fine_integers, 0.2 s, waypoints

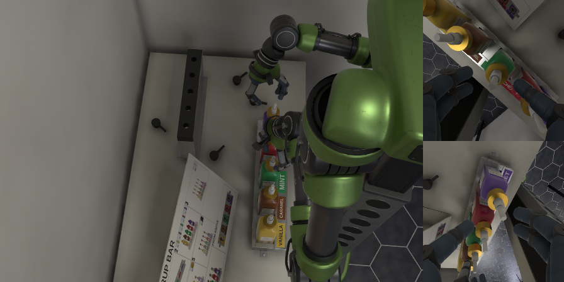R 239 -123 268, -23 13 -96, -78 -61 11, 49, tips 0 -33 145, 12 33 147, -12 32 147. L 182 51 245, -2 19 -98, 74 -65 -14, 50, tips 0 34 146, 12 -33 147, -12 -33 147. Base. Camera 176 617 1548, 13 -39 -91, -96 -29 -1
23880,-12283,26836,-27777,13823,4188,4852,0,-3303,14510,1151,3277,14667,-1151,3241,14679,18150,5115,24529,-26991,-12050,-843,4987,0,3374,14552,1152,-3340,14666,-1152,-3304,14691,0,0,0

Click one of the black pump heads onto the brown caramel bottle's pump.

34034,-11329,26836,-29122,13767,3601,4969,0,-3328,14514,1152,3350,14655,-1151,3280,14683,19731,5066,28529,-23480,-20569,3645,5114,0,3411,14556,1152,-3327,14669,-1151,-3353,14692,58,-10,-2
